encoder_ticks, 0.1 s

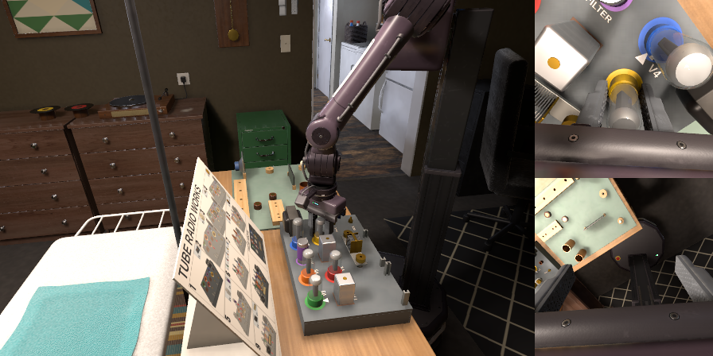R joints 149 -11 -117 70 -77 67 164, 435 87 574, 0 0 -100, 0 -100 0, 110. L joints 52 99 -110 95 -33 1 153, 196 566 64, 0 0 -100, 93 -37 0, 35. Torso joints 934. Base. Camera 41 1250 595, 35 -81 -46, -93 -37 -5
3742,1918,712,2848,1167,2810,3917,110,2642,3178,801,3131,1675,2064,3794,35,934,0,0,2048

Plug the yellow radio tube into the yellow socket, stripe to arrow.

3742,1918,712,2849,1167,2810,3918,110,2641,3176,799,3130,1678,2063,3795,41,934,0,0,2048
